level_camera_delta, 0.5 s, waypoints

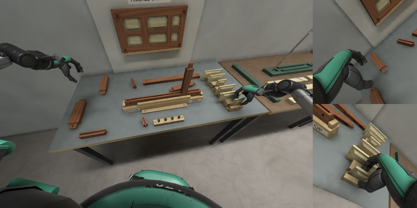R 490 482 409, -1 100 0, -18 0 98, 34, tips 15 22 124, 24 71 125, 6 71 126, -10 40 66, -22 39 60. L -422 324 462, 0 98 18, 1 18 -98, 56, tips 15 -11 125, 23 -82 125, 6 -82 125, -10 -40 66, -21 -39 60. Base. Head 10 46. Camera 1318, -1 78 63, 100 2 0

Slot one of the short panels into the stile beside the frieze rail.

R500500500500500500466t504529494i498484496m498483494r500500500l500500500 L500500500500500500499t500500500i500500500m500500500r500500500l500500500
